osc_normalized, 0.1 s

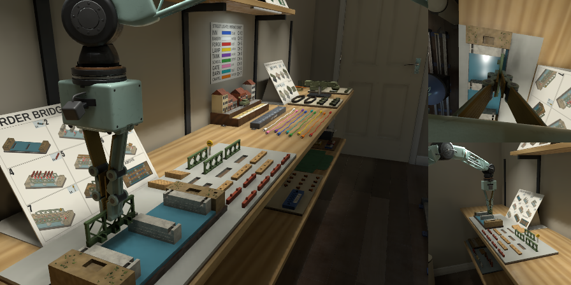R 933 559 120, 1 0 -100, 100 -1 1, 5. Camera 490 1019 430, 42 -86 -29, -90 -44 0

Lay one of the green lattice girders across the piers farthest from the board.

[0.000, 0.000, -0.016, 0.000, 0.000, 0.000, 1.00]
